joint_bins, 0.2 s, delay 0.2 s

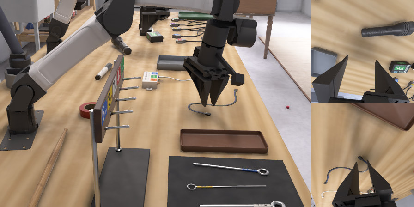R joints 5 53 45 90 81 -109, 523 -271 43, -14 14 -98, -91 -40 7, 27. L joints 2 24 79 77 92 1, 396 295 105, 0 3 -100, 1 100 3, 75. Camera 282 -1136 435, 11 91 -41, 99 -11 1

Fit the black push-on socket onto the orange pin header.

128 128 131 127 128 128 92 128 128 128 128 128 128 255
